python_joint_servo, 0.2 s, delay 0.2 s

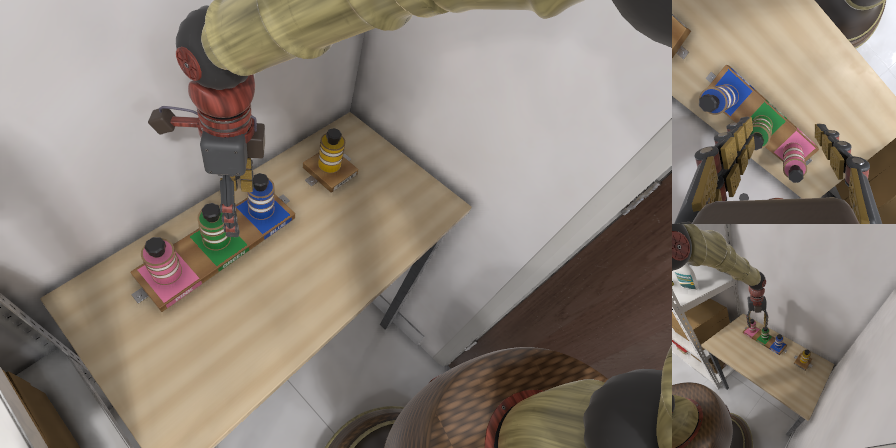R joints -30 12 30 89 0 49 141, 527 286 226, 0 0 -100, -93 36 0, 78. Torso joints 255. Base. Camera 113 351 793, 48 -30 -82, -37 -92 12
arm.servo_j([-0.519, 0.206, 0.522, 1.553, 0.006, 0.852, 2.454])
arm.gripper.move(0.078)
torso.move(0.255)
base.move(0.000, 0.000, 0.000)

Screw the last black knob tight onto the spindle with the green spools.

arm.servo_j([-0.531, 0.112, 0.528, 1.637, 0.003, 0.863, 2.232])
arm.gripper.move(0.090)
